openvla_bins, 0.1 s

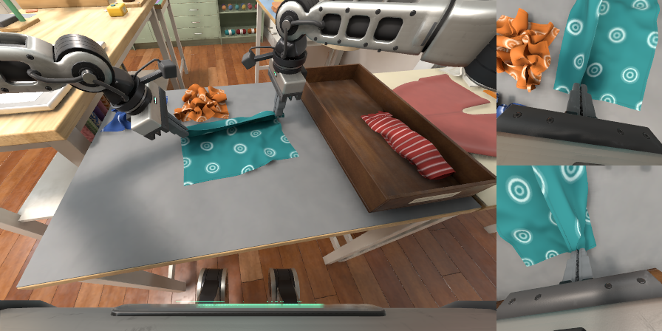R 83 -153 490, -2 52 85, -21 -84 50, 2. L -165 -86 445, 35 30 89, 26 88 -40, 2. Base. Head 0 53. Camera 351, 0 -61 -80

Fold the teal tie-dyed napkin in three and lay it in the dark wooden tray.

126 120 130 126 128 126 12 127 123 128 126 129 129 0 128 128 128 128 128
